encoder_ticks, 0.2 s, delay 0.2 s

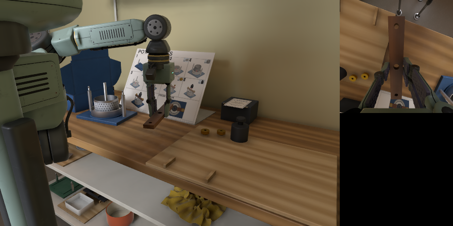R joints -52 113 67 120 59 97 96, 577 -96 114, 0 -1 -100, -18 98 -1, 31. Torso joints 576. Base. Camera -60 -438 356, 85 41 -33, 43 -90 0
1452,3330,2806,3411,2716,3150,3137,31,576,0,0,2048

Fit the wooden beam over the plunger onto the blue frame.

1325,3357,2797,3315,2700,3201,3075,21,576,0,0,2048
